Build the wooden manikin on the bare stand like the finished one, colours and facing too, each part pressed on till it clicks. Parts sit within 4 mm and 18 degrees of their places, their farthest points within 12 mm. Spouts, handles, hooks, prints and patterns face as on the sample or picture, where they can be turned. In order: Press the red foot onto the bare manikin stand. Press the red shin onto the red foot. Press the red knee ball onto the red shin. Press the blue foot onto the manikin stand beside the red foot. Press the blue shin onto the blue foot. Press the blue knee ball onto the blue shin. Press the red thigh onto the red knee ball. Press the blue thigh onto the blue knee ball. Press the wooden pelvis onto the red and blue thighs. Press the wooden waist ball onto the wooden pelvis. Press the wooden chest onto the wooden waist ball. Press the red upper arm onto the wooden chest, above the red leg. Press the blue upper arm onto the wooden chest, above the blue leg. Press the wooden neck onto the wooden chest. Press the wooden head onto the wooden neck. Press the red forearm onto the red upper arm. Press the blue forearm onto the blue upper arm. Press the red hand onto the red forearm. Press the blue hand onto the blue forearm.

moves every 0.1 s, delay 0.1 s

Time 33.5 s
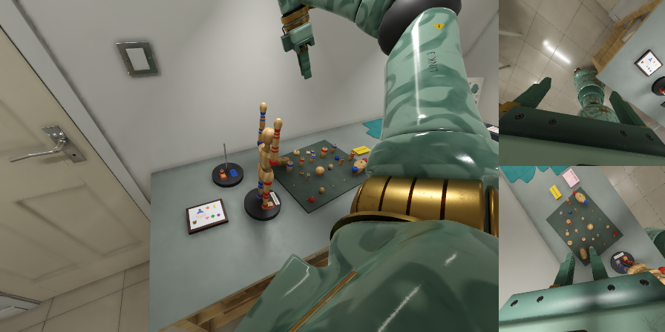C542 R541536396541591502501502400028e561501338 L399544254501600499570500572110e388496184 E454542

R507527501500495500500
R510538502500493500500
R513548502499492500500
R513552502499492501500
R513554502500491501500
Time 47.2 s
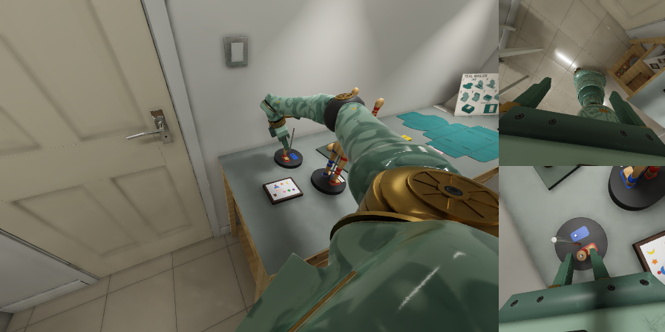C542 R540614413540591506513501401030e554544350 L399544254501600499570500572110e388496184 E454542

R500463499
R500454497
R500450495
R499447494
R499448493499500500500
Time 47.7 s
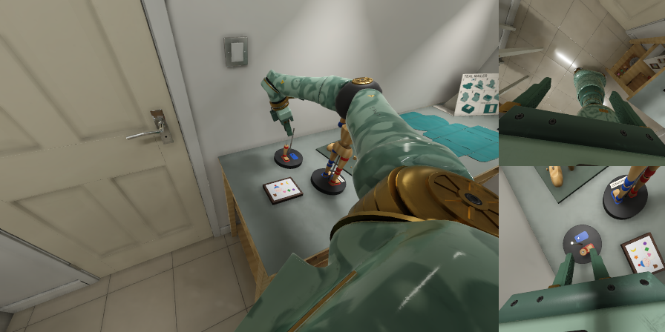C542 R540593412540592506513502401030e558536349 L399544254501600499570500572110e388496184 E454542

R499447493
R499447493
R498447492e498469494
R498447492
R499447493
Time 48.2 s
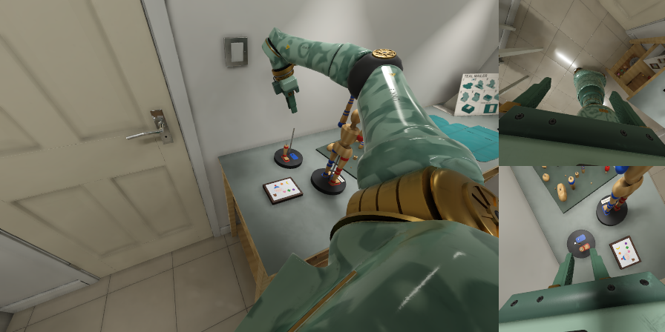C542 R539566408540592506513501401030e560523347 L399544254501600499570501572110e388496184 E454542

R499450493500500500500
R499457494
R500465495
R500475497
R500485498
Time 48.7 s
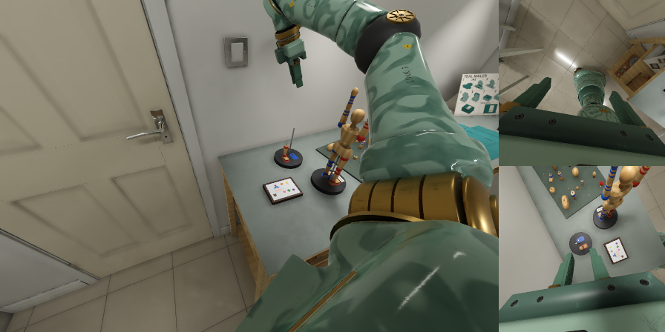C542 R538543406539592506513501401030e556509344 L399544254501600499570500572110e388496184 E454542

R500493499
hold
hold
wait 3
R500501500
hold
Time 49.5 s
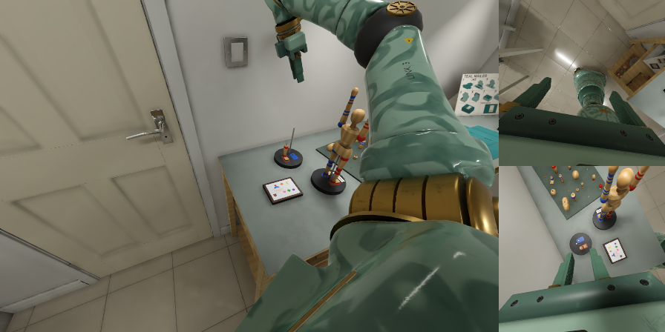C542 R538541405540592506513501401030e555507343 L399544254501600499570500572110e388496184 E454542

hold
hold
B499499500
B498495500
B496490500
B494485500
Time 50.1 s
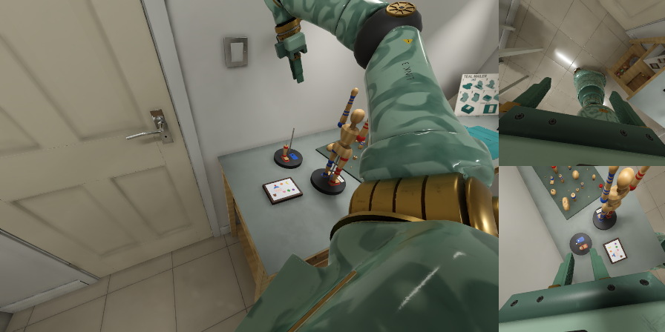C542 R538541405540592506513501401030e555507343 L399544254501600499570500572110e389496184 E454542

B491480499
B489475499
B487471500
B485467500
B483463499
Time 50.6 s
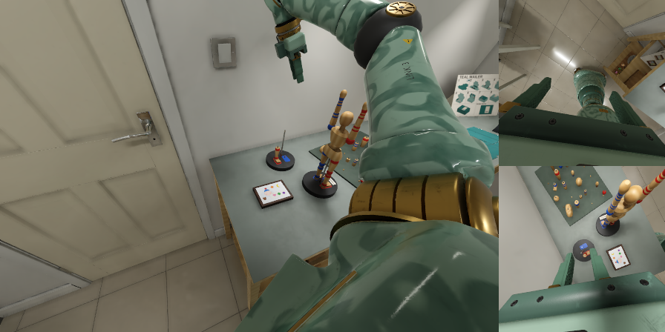C542 R538541405540592506513501401030e555507343 L399544254501600499570500572110e388496184 E454542

B482460499
B481458499
B480456499
B480454499
B480454499
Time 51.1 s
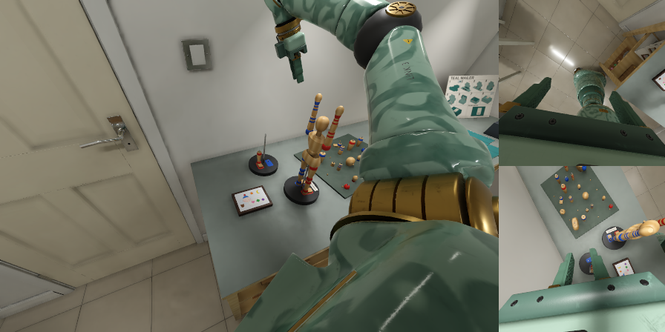C542 R538541405540592506513501401030e555507343 L399544254501600499570500572110e388496184 E454542

B480454499
B479454499
B480456499
B481457499
B482459499
